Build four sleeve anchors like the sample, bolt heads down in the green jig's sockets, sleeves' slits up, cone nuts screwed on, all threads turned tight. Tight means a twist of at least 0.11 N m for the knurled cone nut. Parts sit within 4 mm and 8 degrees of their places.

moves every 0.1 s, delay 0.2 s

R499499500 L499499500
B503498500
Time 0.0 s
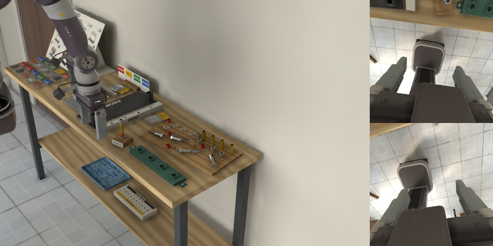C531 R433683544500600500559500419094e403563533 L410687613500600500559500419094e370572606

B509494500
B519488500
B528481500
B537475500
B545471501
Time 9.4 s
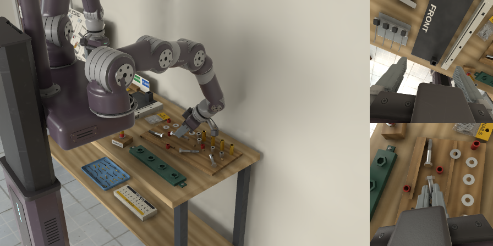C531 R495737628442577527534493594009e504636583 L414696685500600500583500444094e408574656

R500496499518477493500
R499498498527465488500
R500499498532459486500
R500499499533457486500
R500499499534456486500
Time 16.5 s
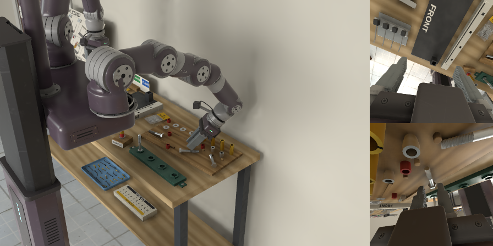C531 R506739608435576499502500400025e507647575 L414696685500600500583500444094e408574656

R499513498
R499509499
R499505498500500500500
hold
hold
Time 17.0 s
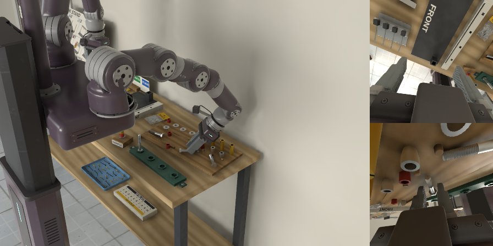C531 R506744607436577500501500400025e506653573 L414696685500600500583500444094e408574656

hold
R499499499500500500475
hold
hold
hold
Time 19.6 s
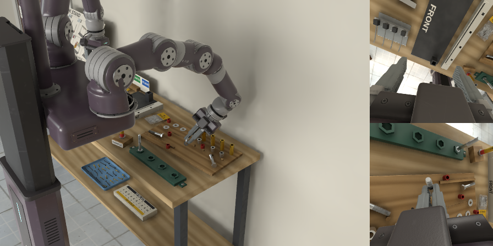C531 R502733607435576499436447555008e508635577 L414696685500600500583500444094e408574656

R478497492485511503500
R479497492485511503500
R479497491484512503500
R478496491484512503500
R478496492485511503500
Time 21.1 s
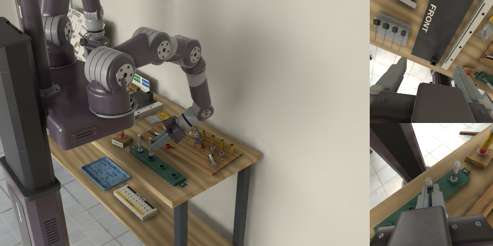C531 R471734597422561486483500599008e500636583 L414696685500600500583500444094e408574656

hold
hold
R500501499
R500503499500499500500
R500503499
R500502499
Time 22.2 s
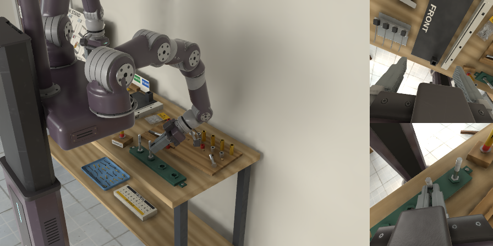C531 R472737597422561486482500598008e500639583 L414696685500600500583500444094e408574656

R500503499
hold
hold
hold
R500499499500500500516
hold
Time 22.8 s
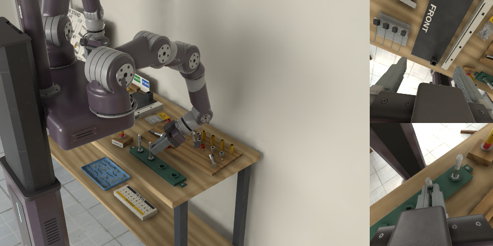C531 R472738597422561486482500598008e500640583 L414696685500600500583500444094e408574656

hold
hold
R503494499
R509486500
R512481501498502499500
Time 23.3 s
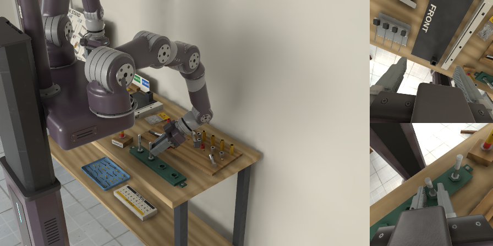C531 R473737597422561486482500598024e500640583 L414696685500600500583500444094e408574656

R511482501493506498500
R507486500489508498500
R504490500489508498500
R502494500483513497500
R501497499471523495500
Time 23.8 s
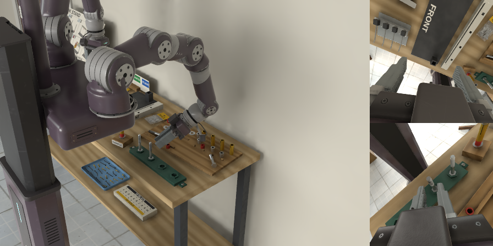C531 R477730598422561486492513599024e502633583 L414696685500600500583500444094e408574656

R500499498462530493500
R500499499459532491500
R500499499458532491500
R499499499458533492500
R499500498458533492500
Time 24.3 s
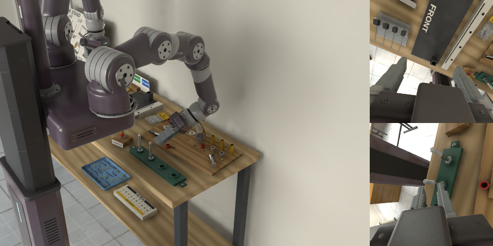C531 R477729598422561486545570555024e503632583 L414696685500600500583500444094e408574656

R500499499458532492500
R500499499458532492500
R500499499459533491500
R500500499459533491500
R500499499458532492500
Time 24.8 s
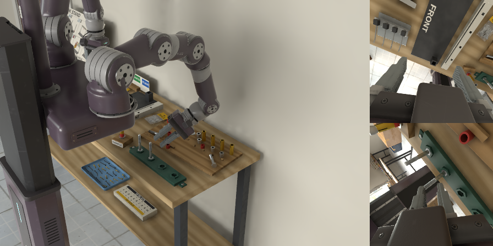C531 R477729598422561486561570463024e503632583 L414696685500600500583500444094e408574656

R502500499468527494500
R508500499485519496500
R512501500498515498500
R513501501504516498500
R512501501505518496500
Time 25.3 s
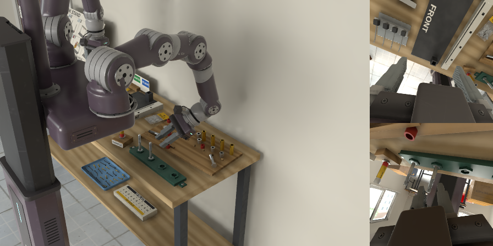C531 R481730598422562496540546421024e506631581 L414696685500600500583500444094e408574656

R512502502504519495500
R512502502503519494500
R513502502502518492500
R514502501500517490500
R514502500499517489500
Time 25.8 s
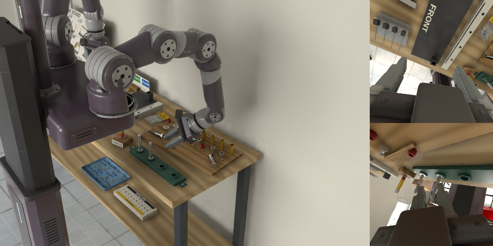C531 R487731600431569523519547414024e512625573 L414696685500600500583500444094e408574656

R514502500497516489500
R515503499495514488500
R515503498494513487500
R516503497493513487500
R516502497491512487500
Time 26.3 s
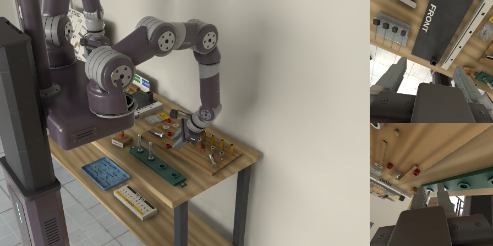C531 R495733600455583534503539408024e511617572 L414696685500600500583500444094e408574656

R516502497490511486500
R515502496490511486500
R515503496489511487500
R515502496489512488500
R515501496489513488500
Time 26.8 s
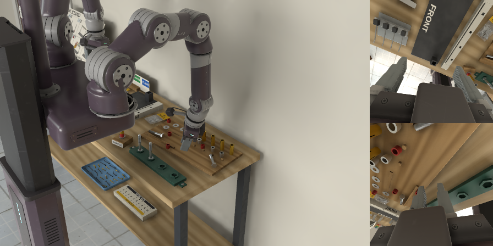C531 R503734598482595524490523403024e505611575 L414696685500600500583500444094e408574656

R515501496489513489500
R514501496490513490500
R514501495490514490500
R513501495491515491500
R512501496492516492500
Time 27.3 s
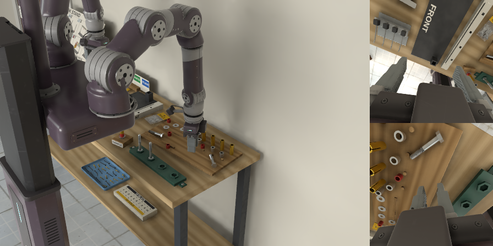C531 R511735596504600506469507405024e499610581 L414696685500600500583500444094e408574656

R512500496492517492500
R511500496493517493500
R511500496493518494500
R510500496494518494500
R509500496495518495500
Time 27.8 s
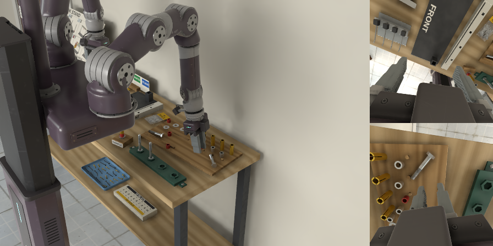C531 R517736594515598489442500419024e498612587 L414696685500600500583500444094e408574656

R508500496496519495500
R508500496496519496500
R508500497496519497500
R507501497497519497500
R507501497498520498500
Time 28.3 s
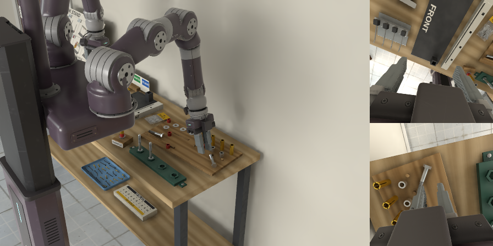C531 R522736593516595474416499446024e498616588 L414696685500600500583500444094e408574656

R507501496498520498500
R508501497498519499500
R508503497499519499500
R509505497500517499500
R509508498500512499500
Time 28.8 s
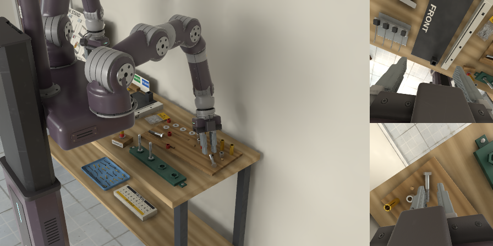C531 R525738592508594467403499476024e501621586 L414696685500600500583500444094e408574656

R506509498500507500500
hold
R501500499
hold
hold
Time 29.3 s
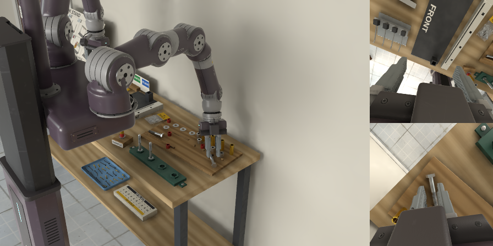C531 R528741591504594466401500488024e503626585 L414696685500600500583500444094e408574656

R499506499
R498511499
R498512499
R499510499501499499500
hold
hold
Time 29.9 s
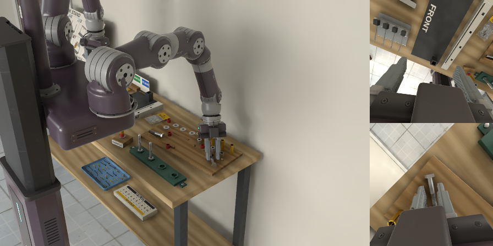C531 R527745591504594466401500488024e503631585 L414696685500600500583500444094e408574656

R500499499500500500500
hold
hold
R499500499500500500475
hold
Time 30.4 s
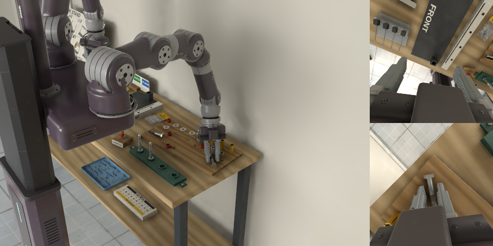C531 R527746591505594466401500487024e503631585 L414696685500600500583500444094e408574656

hold
R500499499
R500497499
R499490498501498500500
R498483498501495501500
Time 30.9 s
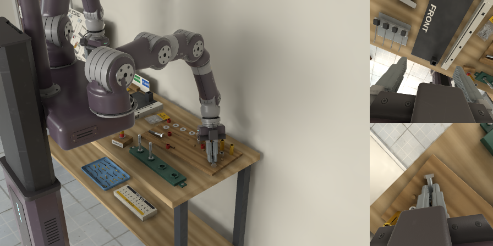C531 R527746591505594466401500487009e503631585 L414696685500600500583500444094e408574656

R495483497501489502500
R491487496501484502500
R490492496502481502500
R491495496504480503500
R491497496505481504500
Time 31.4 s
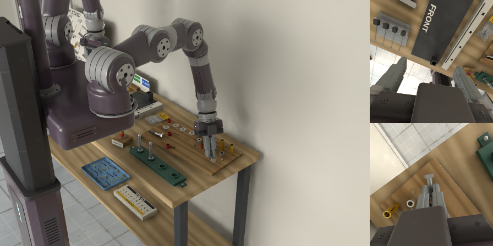C531 R524739590510595470406499466009e501621586 L414696685500600500583500444094e408574656

R490497496505482505500
R489498496505482505500
R489498497507482505500
R488498497508482506500
R487498496509483507500
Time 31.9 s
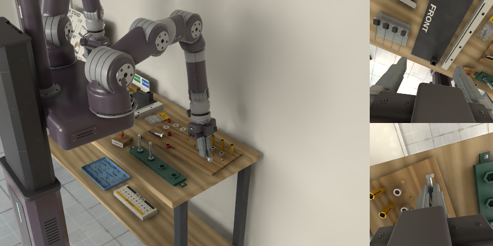C531 R518738589510598485425497433009e501615585 L414696685500600500583500444094e408574656

R485499496511485508500
R484499496512487509500
R483499496513489510500
R483499496514491510500
R481499495515494511500
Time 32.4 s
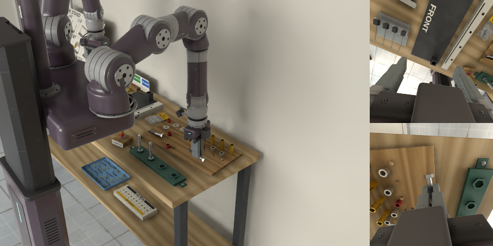C531 R512738589499600504443503418009e507611580 L414696685500600500583500444094e408574656

R481498496516496513500
R481497496516499514500
R482497496515501514500
R484497496515504514500
R485496497514505515500
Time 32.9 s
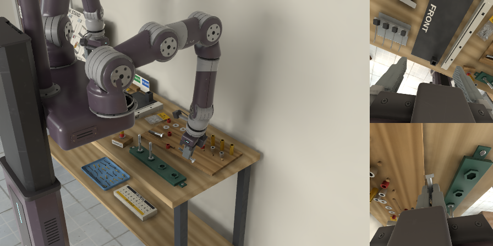C531 R502737587475591533446515417009e516614570 L414696685500600500583500444094e408574656

R485496497513506515500
R486496497513506515500
R486496497512506515500
R487496497511506516500
R487496498511506517500
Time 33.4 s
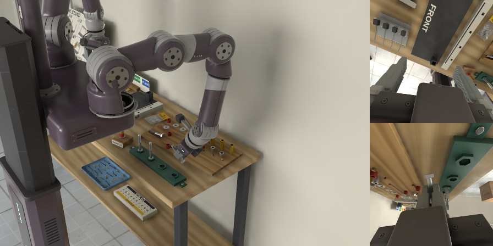C531 R494735586458571556433517428009e524624557 L414696685500600500583500444094e408574656

R487495497511506517500
R486495496510505517500
R486496496510503517500
R485497495510501517500
R484498494508501517500
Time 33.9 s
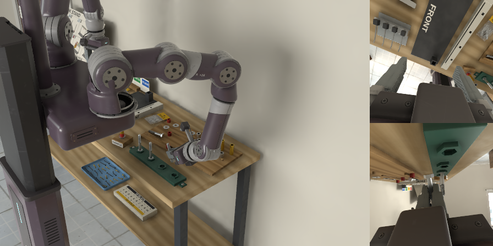C531 R487733585445544571424508436009e527638546 L414695685500600500583500444094e408574656

R485503495506501513500
R488508496503500508500
R493506497
R497502498
hold
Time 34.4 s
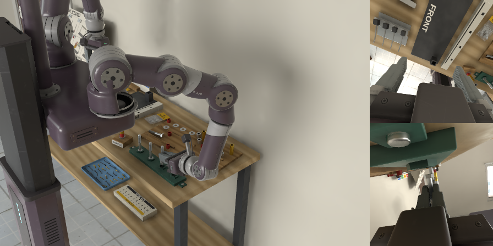C531 R482735583439529574423500436009e525650542 L414695685500600500583500444094e408574656

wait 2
R500501500
R500503500
R500503500
R500503499
R500502499
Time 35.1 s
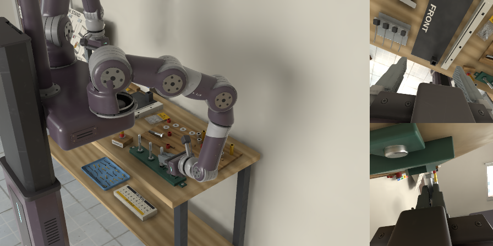C531 R482736583439529574423500436009e525651542 L414696685500600500583500444094e408574656

R500502499
R500502500
R500503499
R500503499
R500504499
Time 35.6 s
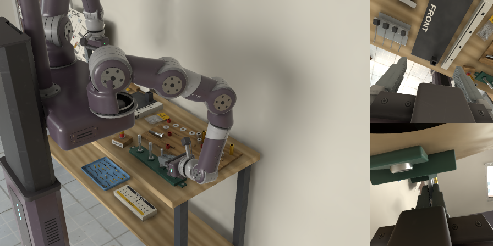C531 R482738583439529574423500436009e524653542 L414695685500600500583500444094e408574656

hold
hold
hold
R500499499500500500516
hold
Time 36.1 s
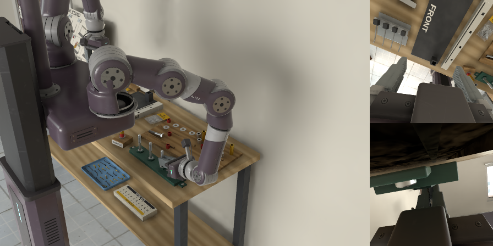C531 R482739583439529574423500436009e524654542 L414696685500600500583500444094e408574656

hold
hold
R500494498
R502485496
R505475494498503500500
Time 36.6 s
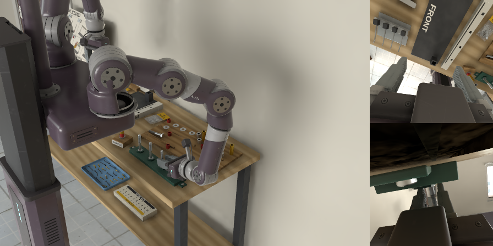C531 R482737583439529574423500436025e524653541 L414696685500600500583500444094e408574656

R508467492495508501500
R508466494491509499500
R506472499488505494500
R502481505487500491500
R498489511488495489500
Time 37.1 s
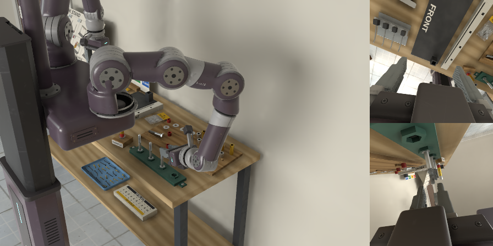C531 R486724581448540575417495445025e529633539 L414695685500600500583500444094e408574656

R496495514489491487500
R496499515490490486500
R496501514491490486500
R496501514492490486500
R497502515492489485500
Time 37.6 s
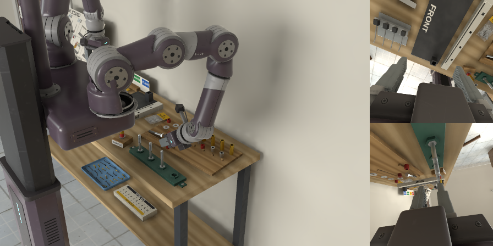C531 R484722589452568556426503433025e523616559 L414696685500600500583500444094e408574656

R497502516492489485500
R497502516493490485500
R498501517493491484500
R498501518494491484500
R497501519494491484500
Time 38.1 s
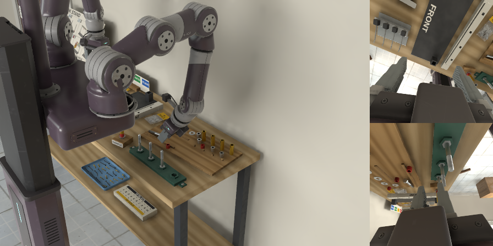C531 R483723598465586537441510420025e508605577 L414696685500600500583500444094e408574656

R497501521493491484500
R498501523493492483500
R498500526493494482500
R497500529493495482500
R496500535492498483500
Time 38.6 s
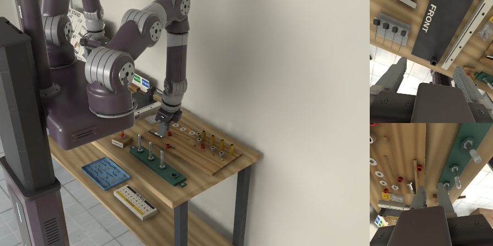C531 R482724609486596523456514412025e487599590 L414696685500600500583500444094e408574656

R494499541492502484500
R494502545492506487500
R492508544491511493500
R490518536492513499500
R492530524493513504500
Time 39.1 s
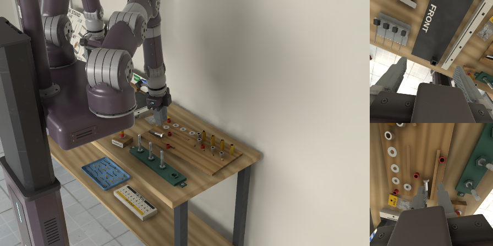C531 R478726633509599504451508413025e468604600 L414696685500600500583500444094e408574656

R496535512495510505500
R499531504498506503500
R501521500
R501510498
hold
